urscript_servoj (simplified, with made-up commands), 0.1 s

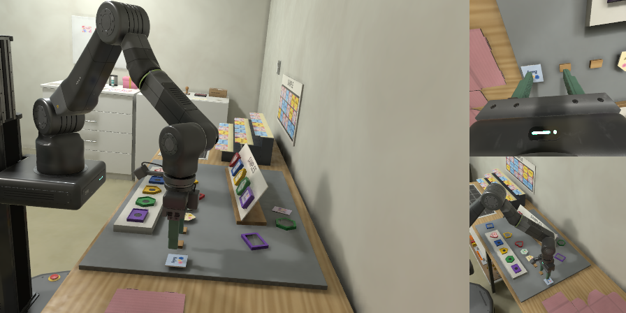R joints 36 54 66 0 59 -34, 508 -411 63, 0 1 -100, 4 100 1, 59. Torso joints 442. Base. Camera 597 -1148 487, 3 96 -29, 99 0 10
servoj([0.6369, 0.9450, 1.1605, 0.0075, 1.0377, -0.5988])
rq_move(119)
set_torso([0.442])
set_base([0.000, 0.000, 0.0000])

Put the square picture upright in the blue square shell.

servoj([0.6682, 1.0029, 1.0618, 0.0037, 1.0714, -0.6591])
